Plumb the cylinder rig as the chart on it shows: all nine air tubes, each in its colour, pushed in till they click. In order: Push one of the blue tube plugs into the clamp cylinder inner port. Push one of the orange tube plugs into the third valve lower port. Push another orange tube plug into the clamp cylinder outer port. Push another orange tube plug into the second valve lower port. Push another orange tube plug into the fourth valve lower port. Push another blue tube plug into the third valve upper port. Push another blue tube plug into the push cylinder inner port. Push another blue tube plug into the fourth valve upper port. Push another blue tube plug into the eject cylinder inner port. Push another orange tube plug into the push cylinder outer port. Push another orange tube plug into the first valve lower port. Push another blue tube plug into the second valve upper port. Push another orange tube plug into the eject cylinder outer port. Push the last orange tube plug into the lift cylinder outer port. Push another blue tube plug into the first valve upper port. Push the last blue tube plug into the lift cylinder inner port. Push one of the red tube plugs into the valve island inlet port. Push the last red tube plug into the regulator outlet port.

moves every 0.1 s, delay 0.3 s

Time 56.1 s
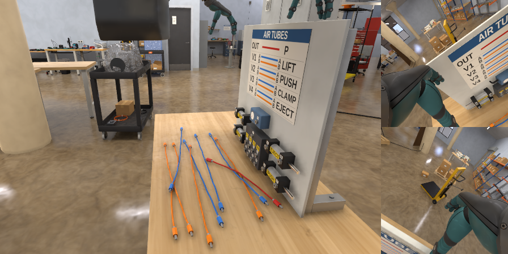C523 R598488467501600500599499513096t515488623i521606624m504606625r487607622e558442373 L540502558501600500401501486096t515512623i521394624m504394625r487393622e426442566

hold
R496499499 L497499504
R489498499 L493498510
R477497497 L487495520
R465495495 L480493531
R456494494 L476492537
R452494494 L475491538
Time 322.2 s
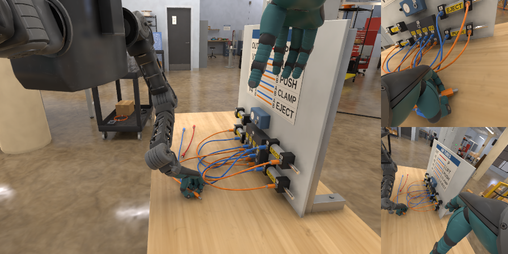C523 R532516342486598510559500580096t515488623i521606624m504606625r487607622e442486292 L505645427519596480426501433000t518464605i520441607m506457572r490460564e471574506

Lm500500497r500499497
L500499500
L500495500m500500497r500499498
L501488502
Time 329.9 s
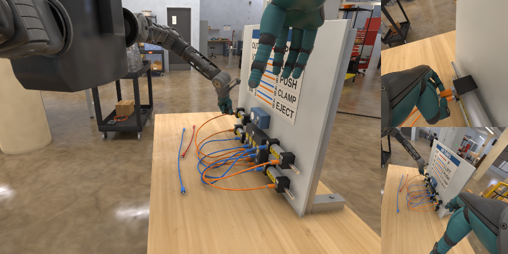C523 R532516342486598510559500580096t515488623i521606624m504606625r487607622e442487292 L556609550538589474517466407006t515468605i519438607m506455562r490457555e471510566

Li499499500m500501507r500501505
Lt501501501m500500505r500501505
L500500499r500501504
L498499499r500501503
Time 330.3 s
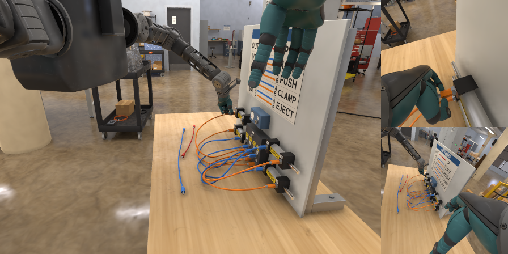C523 R532516342486598510559500580096t515488623i521606624m504606625r487607622e442486292 L556609550538589474517466407007t516469606i518437608m506457569r490458560e471510566

L495498499m500500501
L491494499
L487488498
L485484493500502501500
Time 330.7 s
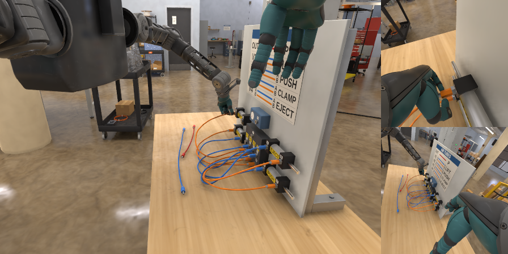C523 R532516342486598510559500580096t515488623i521606624m504606625r487607622e442486292 L556609549538589474517466407009t517470607i518436608m506457573r490459565e471509566

L483486486501506501500
L481493477502510501500
L479502468503514501500
L478508461503516500500
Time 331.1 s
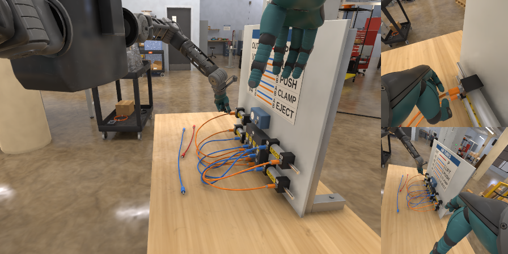C523 R532516342486598510559500580096t515488623i521606624m504606625r487607622e442486292 L551604548538589474516466407009t517470607i518436608m506457574r490460566e471500567

L478511459504518500500
L478512459504518500500
L478511458504518500500
L478511458503518500500
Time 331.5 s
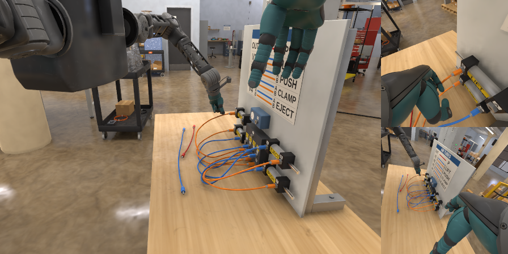C523 R532516342486598510559500580096t515488623i521606624m504606625r487607622e442486292 L542604535532590471498470404009t517470607i518436608m506457574r490460566e470497567

L478511459503518500500
L478511459504518499500
L478511458504518498500
L478512458503518498500
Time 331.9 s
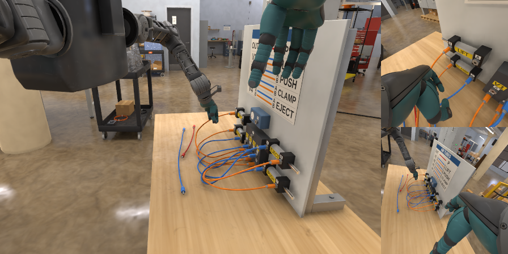C523 R532516342486598510559500580096t515488623i521606624m504606625r487607622e442486292 L532609516524592469472476407009t517470607i518436608m506457574r490460566e470507566

L478512459503518499500
L478511459503518498500
L478511458503517498500
L478511458503517498500
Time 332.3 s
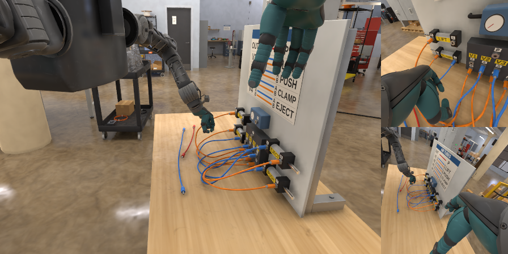C523 R532516342486598510559500580096t515488623i521606624m504606625r487607622e442486292 L522614498517594469447482417009t517470607i518436608m506457574r490460566e467522564

L478511458503518497500
L478512459503518497500
L478512459502518497500e496527482
L478511458502518497500e497525481
